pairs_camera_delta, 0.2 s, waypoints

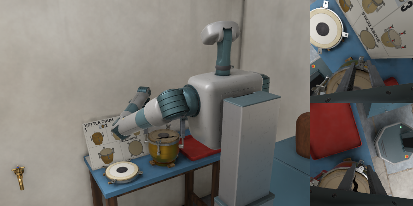R 173 195 1711, 4 94 33, 5 32 -94, 34. L -60 179 1780, 3 95 32, -8 -32 94, 34. Base. Camera 950, -3 -95 -33

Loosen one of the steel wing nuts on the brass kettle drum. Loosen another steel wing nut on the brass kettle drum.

R: position x=-1 y=+0 z=+1 rotation rx=+0.6 ry=+15.3 rz=+5.5 grip=+9 | L: position x=+0 y=+0 z=+0 rotation rx=+0.4 ry=+13.7 rz=+4.7 grip=+11 | base forward=+0 left=-1 turn_left=+0.0
